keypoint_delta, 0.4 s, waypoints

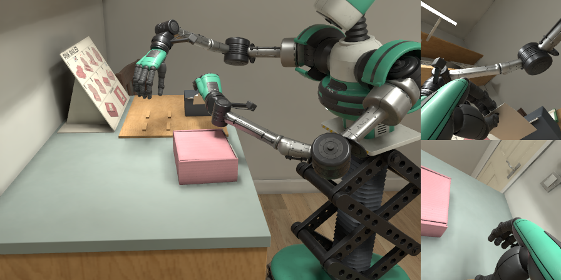R -173 341 1271, -4 99 -12, -37 -13 -92, 61, tips 15 9 125, 20 84 125, 4 85 125, -13 86 122, -28 87 109. L -5 353 1360, -22 43 88, 9 90 -42, 0, tips 16 -42 123, 22 -52 125, 4 -53 124, -12 -48 120, -28 -51 109. Base. Camera 1347, 0 36 93, 100 -1 0

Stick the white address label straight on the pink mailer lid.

R500500501498499495501501503t500500500i500500500m500500500r500500500l501500500 L545491419460493489457492487t501488495i498510495m500504498r500501499l500500500 B500500500
